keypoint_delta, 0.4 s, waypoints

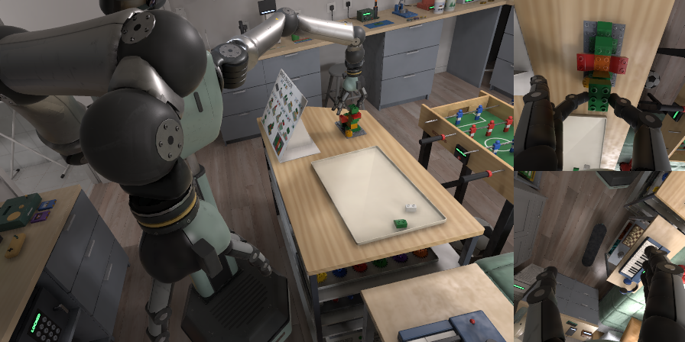R -120 346 215, 0 100 0, 72 0 69, 126, tips 0 -75 145, 23 74 147, 0 74 147, -23 74 147. L 319 692 1292, -1 100 -1, 99 1 17, 25, tips 0 21 144, 23 -84 143, 0 -21 146, -23 -79 145. Base. Camera 1631, -11 60 79, 99 17 0

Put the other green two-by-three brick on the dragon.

R500500500500500499500500499 L501502499486500499514501504t500480492i500495497m500532485r500500500 B500500500
